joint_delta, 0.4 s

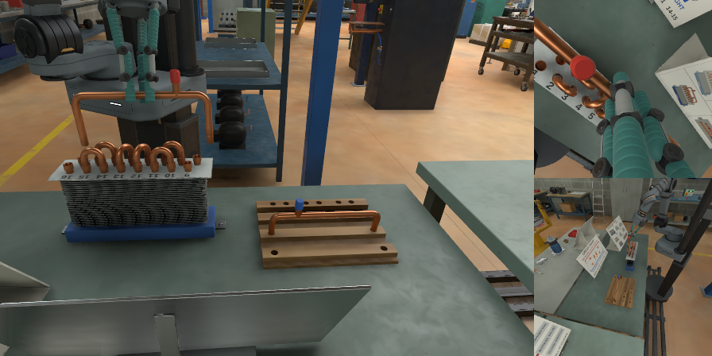R joints -3 -85 3 109 -40 67 -40, 323 347 306, 32 20 -93, 81 46 38, 20. Torso joints 754. Base. Camera 773 774 483, -80 -34 -49, -41 91 3

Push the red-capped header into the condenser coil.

R559471471608515408533492 B500500500
